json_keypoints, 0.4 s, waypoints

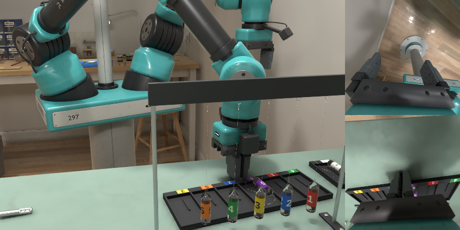R 661 59 19, 1 0 -100, 18 98 0, 6. L 420 299 182, 0 0 -100, 0 -100 0, 94. Camera 1114 -333 329, -84 45 -31, 47 88 -1
{"right": {"points": [660.0, 59.7, 139.3, 658.8, 46.2, 19.4, 663.4, 72.0, 19.3]}, "left": {"points": [420.0, 298.6, 301.9, 420.0, 241.6, 181.9, 420.0, 355.6, 181.9]}}

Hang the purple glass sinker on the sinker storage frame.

{"right": {"points": [661.0, 59.1, 144.3, 658.8, 45.7, 24.3, 663.6, 72.4, 24.3]}}
